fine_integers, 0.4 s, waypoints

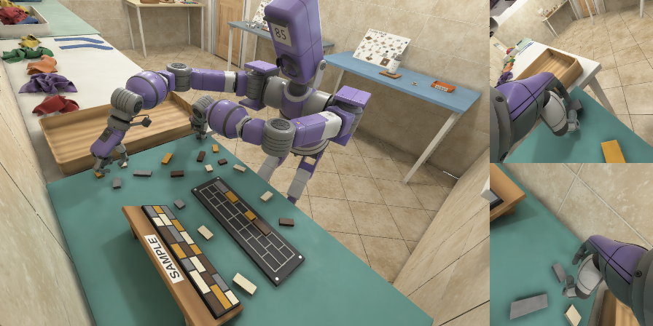R 677 -344 53, 0 0 -100, 100 -1 0, 15, tips 17 25 107, 18 68 108, 6 43 74, -10 41 66. L 305 -308 9, 0 0 -100, 54 84 0, 8, tips 18 -30 107, 18 -62 108, 6 -44 66, -10 -42 58. Base. Camera 954 277 605, -67 -37 -64, -55 83 10
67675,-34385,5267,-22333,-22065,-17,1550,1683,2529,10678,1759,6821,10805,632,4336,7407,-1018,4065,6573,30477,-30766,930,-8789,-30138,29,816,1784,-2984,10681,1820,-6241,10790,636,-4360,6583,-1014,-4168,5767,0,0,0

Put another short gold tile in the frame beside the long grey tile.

69557,-39830,3807,-23593,-20728,-30,1551,1681,2531,10677,1757,6827,10800,634,4337,7418,-1016,4065,6583,32551,-26773,4449,-6579,-30724,-221,0,1784,-3585,10377,1924,-5612,10516,636,-4358,6346,-1013,-4217,5654,-9,5,0
